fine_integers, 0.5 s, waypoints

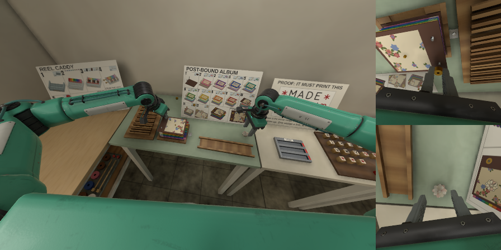R 564 -296 852, 1 0 -100, 99 15 1, 52. L 597 162 901, 34 -18 -92, 46 89 0, 17. Camera 132 4 1391, 64 4 -77, 6 -100 0
56412,-29609,85206,20410,23778,59,5163,59652,16236,90077,6566,26790,-1330,1703

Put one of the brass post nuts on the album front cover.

56417,-29625,85195,20428,23781,89,5163,59050,16625,89502,6569,26794,-1328,1322
